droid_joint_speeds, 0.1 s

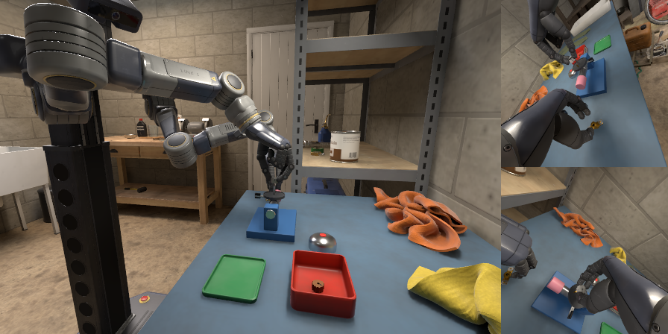R joints 35 100 -96 91 67 -65 64, 584 -125 130, 1 0 -100, 100 0 1, 11, tips 15 33 124, 24 58 125, 6 59 125, -10 43 56, -22 42 51. L joints -43 62 66 77 -16 -99 -79, 561 26 55, 3 -5 -100, -44 90 -6, 23, tips 15 -28 124, 23 -66 125, 7 -66 125, -10 -40 66, -21 -39 60. Torso joints 547. Base. Camera 637 -707 279, -19 96 -21, 98 19 -1

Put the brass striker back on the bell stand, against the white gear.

[-0.02, -0.06, -0.04, -0.01, -0.07, 0.03, 0.03, 1.00, 0.000, 0.000, 0.000, 0.000, 0.000, 0.000, 0.000, 0.000, 0.000, 0.000, 0.000, 0.000, 0.000, 0.000, 0.000, 0.00, 0.00, 0.00, 0.00, 0.00, 0.00, 0.00, 0.76, 0.000, 0.000, 0.000, 0.000, 0.000, 0.000, 0.000, 0.000, 0.000, 0.000, 0.000, 0.000, 0.000, 0.000, 0.000, 0.000, 0.000, 0.000, 0.00]
